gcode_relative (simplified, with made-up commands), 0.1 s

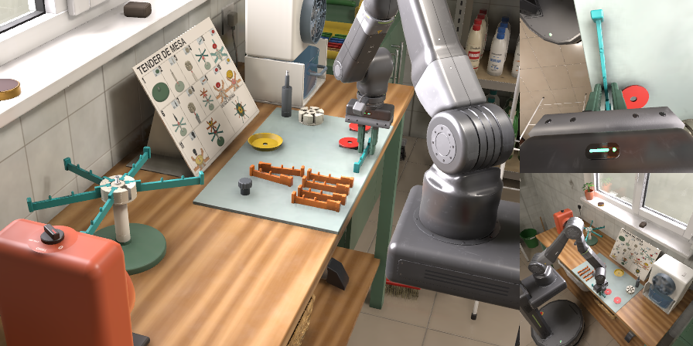R 322 -366 24, 0 0 -100, 100 -1 0, 18. Base. Camera 2 1255 859, 31 -82 -49, -94 -35 1

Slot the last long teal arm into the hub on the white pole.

G91 G1 X0.0 Y0.0 Z0.0 A0.0 B0.0 C0.0 S0.3
